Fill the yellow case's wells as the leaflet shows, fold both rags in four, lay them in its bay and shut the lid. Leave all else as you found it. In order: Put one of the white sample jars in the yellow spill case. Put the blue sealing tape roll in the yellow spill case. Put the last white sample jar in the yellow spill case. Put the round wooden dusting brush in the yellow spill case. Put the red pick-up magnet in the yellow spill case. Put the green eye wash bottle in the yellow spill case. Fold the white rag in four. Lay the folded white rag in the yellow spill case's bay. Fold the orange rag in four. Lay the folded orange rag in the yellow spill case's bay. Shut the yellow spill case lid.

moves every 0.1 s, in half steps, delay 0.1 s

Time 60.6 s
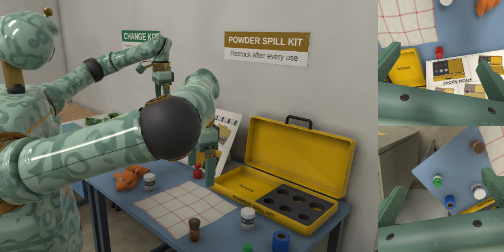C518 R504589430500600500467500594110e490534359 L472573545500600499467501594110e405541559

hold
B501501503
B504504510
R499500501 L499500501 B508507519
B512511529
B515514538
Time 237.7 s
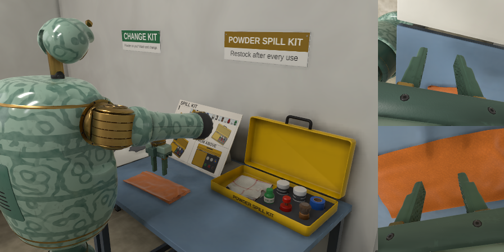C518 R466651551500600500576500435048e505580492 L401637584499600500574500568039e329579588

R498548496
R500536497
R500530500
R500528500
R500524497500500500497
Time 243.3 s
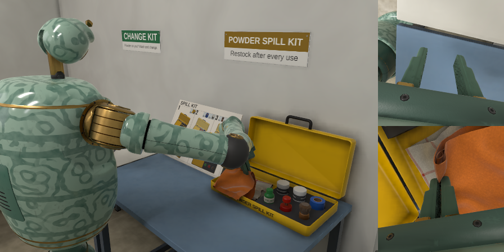C518 R556641532535590525427543447003e525582447 L401637584499600500574500568039e329579588

R542544537507500493500
R538538536505500494500
R536534534
R533532532504498496508
R522532521
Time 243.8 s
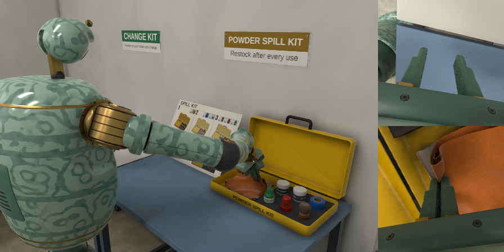C518 R568652541539587529429549448010e520588459 L401637584499600500574500568039e329579588

R509532511501500499514
R500516506501500499500
R497502503
R499498501
R497494503
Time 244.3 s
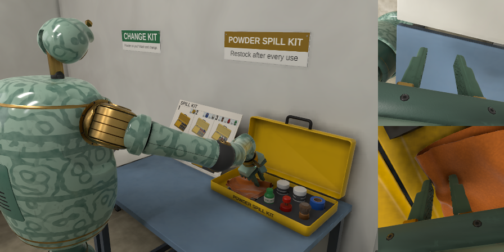C518 R570655542540587529430549449024e519590462 L401637584499600500574500568039e329579588

R491480497
R488462492
R485446486e520468470
R484438485
R484446485
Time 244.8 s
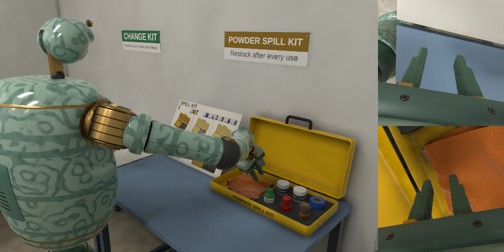C518 R567644539540587530430550449024e523584455 L401637584499600500574500568039e329579588

R487458490
R493476496
hold
hold
R488508510493500507516
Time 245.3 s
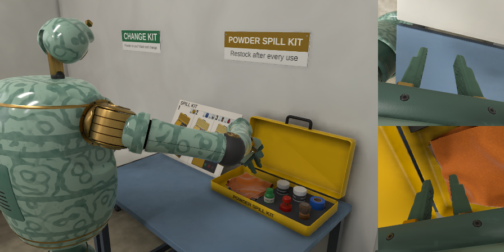C518 R565639538540587529430550449024e524582452 L401637584499600500574500568039e329579588

R475516521486500517500
R464522529481500526500
R458528532478500529500
R465530528482500525500
R475532521486500517500
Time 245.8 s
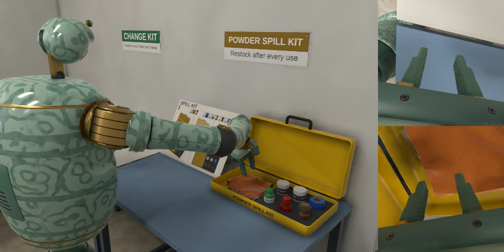C518 R556646545519597514422524442040e518581471 L401637584499600500574500568039e329579588

R486538512
R493544507499500501500
R497542503
R497536503
R499522501
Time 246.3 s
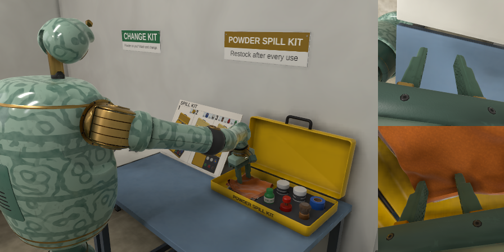C518 R554657548515598511421519442040e512586480 L401637584499600500574500568039e329579588

R500504497
R498486496
R500462492500500500492
R502436486501500499500
R507422481505500494500
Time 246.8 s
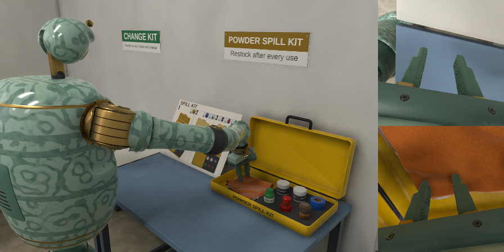C518 R554649546516598512421520442032e517582475 L401637584499600500574501568039e329579588

R518418475514496483500
R526420472519492474500
R526434475519494477500
R519450482515496484503
R510472493508498491500
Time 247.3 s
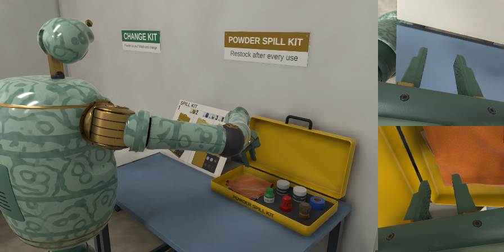C518 R560631540533591527430542443034e525576455 L401637584499600500574500568039e329579588

hold
hold
R500500497
hold
hold
hold
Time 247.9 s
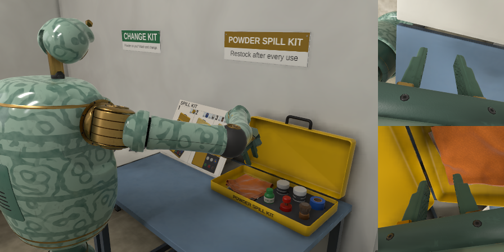C518 R560630540534590528430544443035e525576454 L401637584499600500574500568039e329579588

R517474500505498491500
R535444500514496483500
R552414500522496477500
R565394498526496472500
R572386497527496468500
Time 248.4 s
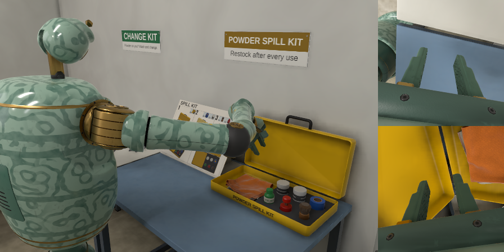C518 R571612540547578541441562449035e527572447 L401637584499600500574500568039e329579588

R575384499527496468500
R578396502522496474500
R582412506516496480500
R582440515511498488500
R578468522
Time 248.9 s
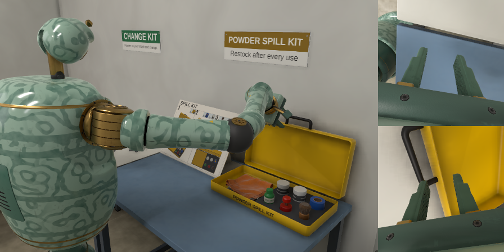C518 R593587541560558555458582461035e527568447 L401637584499600500574500568039e329579588

R563498529
R546518533
R536528532
R528528526500502500475
R516520515
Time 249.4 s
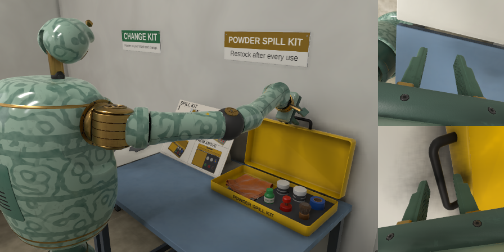C518 R607590549560557556458582461024e523566467 L401637584499600500574500568039e329579588

R503510506499500499500
R500506500499500499497
hold
hold
hold
hold
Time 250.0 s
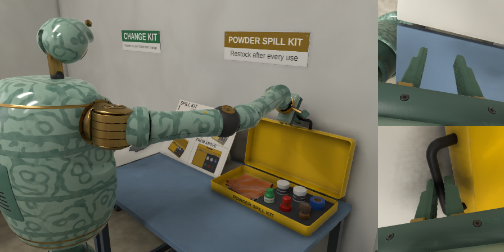C518 R607591549561557555458582462012e523567468 L401637584499600500574500568039e329579588

R483506484496500504500
R459504462490500510500
R437506441485500516500
R424512429482500519500e520486406
R420524424479500519500
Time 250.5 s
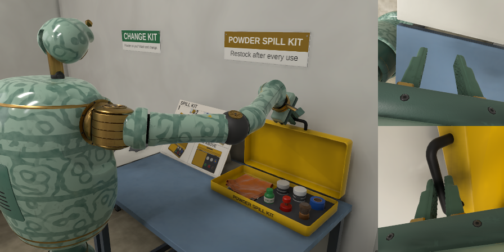C518 R595589538555566551451575456012e527566450 L401637584499600500574500568039e329579588

R420532424479500519500
R423542427479500522500
R426548430479500522500
R429556433481498520500
R430564434481498520500
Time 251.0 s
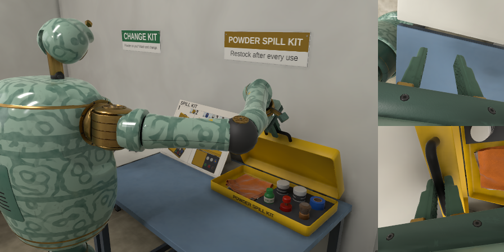C518 R574598519543581539440558445012e527564429 L401637584499600500574500568039e329579588

R433572437481500520500
R437576441482500519500
R443580446486500515500
R448584451490500510500
R455582457
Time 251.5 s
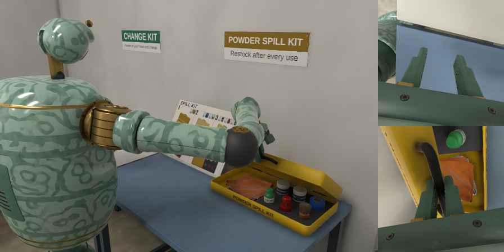C518 R557619504531591528433542439012e524568417 L401637584499600500574500568039e329579588

R464576466
R472568474
R478560479
R481556482
R484556485
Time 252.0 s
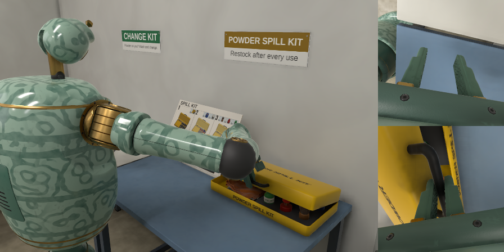C518 R550637498531591528433542438012e522572412 L401637584499600500574500568039e329579588

R487548488e499506501
R488540489
R491532492
R491530492
R493524493
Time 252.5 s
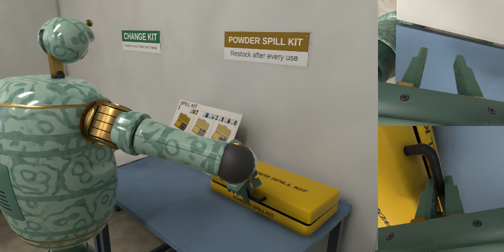C518 R549648496531591528433542438012e522574413 L401637584499600500574501568039e329579588

R494518495
R496512493499502504500
R496512493499502504516
R496508493
R499498499499500501500
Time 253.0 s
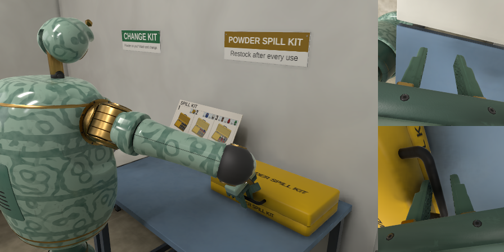C518 R548651495530591528432541439028e522575413 L401637584499600500574501568039e329579588

R497494500
R497492500
R494476495
R487458488
R478444479
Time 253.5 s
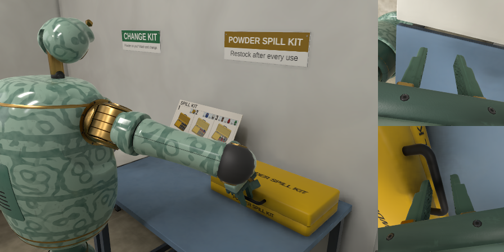C518 R547645494530592527432540438028e521572411 L401637584499600500574500568039e329579588

R470436474
R462436467
R455440457
R448442451
R443446449
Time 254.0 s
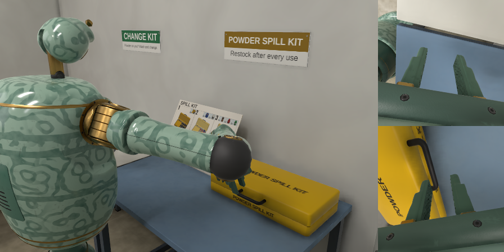C518 R535628484530591527433541438028e516563398 L401637584499600500574501568039e329579588

R454456459
R468468470
R483484484
hold
hold
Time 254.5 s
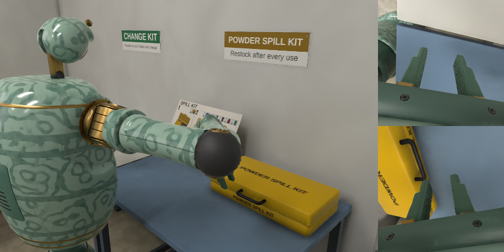C518 R528621477530591527433540438028e511558391 L401637584499600500574500568039e329579588

hold
hold
hold
hold
hold
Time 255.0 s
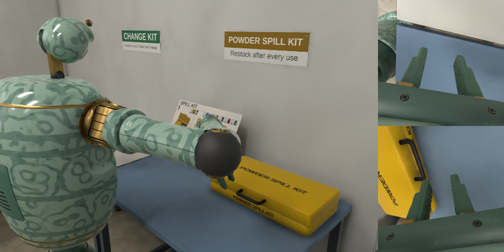C518 R528621477530592527432540438028e511558391 L401637584499600500574500568039e329579588

hold
hold
hold
hold
hold
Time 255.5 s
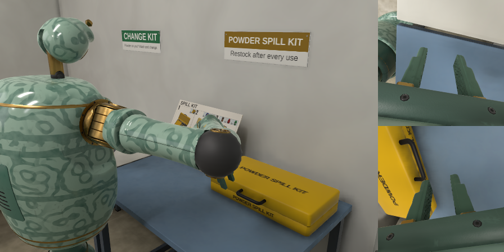C518 R528621477530592527432540438028e511558391 L401637584499600500574500568039e329579588

done
